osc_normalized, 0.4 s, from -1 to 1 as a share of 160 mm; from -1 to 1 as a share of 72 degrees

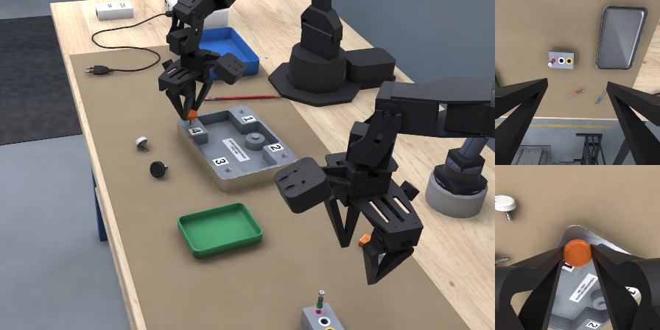R 402 -326 908, -1 1 -100, -76 -64 0, 29. L 354 245 1032, 4 3 -100, -1 100 3, 66. Camera 686 709 1552, -30 -76 -58, -94 33 5

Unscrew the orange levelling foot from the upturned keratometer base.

[-0.002, -0.002, 0.001, 0.005, -0.003, 0.673, 0.43, 0.000, 0.000, 0.000, 0.000, 0.000, 0.000, -1.00]
